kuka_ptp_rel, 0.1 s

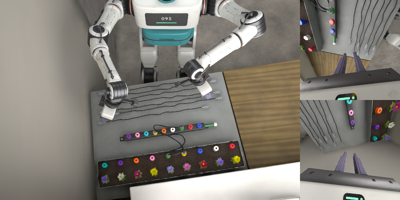R joints 115 11 -106 41 89 -104 -56, 634 -259 1025, 15 -39 -91, 97 -14 22, 27. L joints 126 23 -116 87 112 -98 -7, 483 201 964, 1 33 -94, -87 -46 -17, 27. Torso joints 242. Base. Camera 919 28 2081, -33 -8 -94, -5 100 -6

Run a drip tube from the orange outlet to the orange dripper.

R: PTP_REL {A1 -1.31, A2 0.40, A3 -1.28, A4 1.47, A5 -1.77, A6 0.43, A7 -1.42}
L: PTP_REL {A1 -1.42, A2 -1.81, A3 -0.76, A4 -1.57, A5 -0.62, A6 -1.33, A7 -1.99}
